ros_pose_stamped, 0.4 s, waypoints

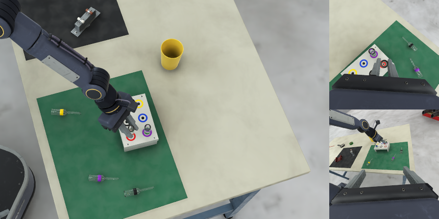R 394 -80 290, 43 70 -56, 77 -61 -18, 110. L 635 259 106, 52 -12 -85, -22 -98 0, 19. Camera 806 -263 1597, -6 38 -92, 94 33 8
right_pose: {position: {x: 0.3935, y: -0.0797, z: 0.2896}, orientation: {x: -0.814, y: -0.346, z: -0.381, w: 0.270}}
right_gripper: {position: 0.1100}
left_pose: {position: {x: 0.6351, y: 0.2586, z: 0.1063}, orientation: {x: 0.955, y: -0.106, z: 0.274, w: 0.031}}
left_gripper: {position: 0.0194}

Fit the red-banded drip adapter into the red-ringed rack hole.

right_pose: {position: {x: 0.3938, y: -0.0797, z: 0.2895}, orientation: {x: -0.813, y: -0.346, z: -0.382, w: 0.270}}
left_pose: {position: {x: 0.6357, y: 0.2586, z: 0.0807}, orientation: {x: 0.955, y: -0.106, z: 0.274, w: 0.031}}
left_gripper: {position: 0.0324}
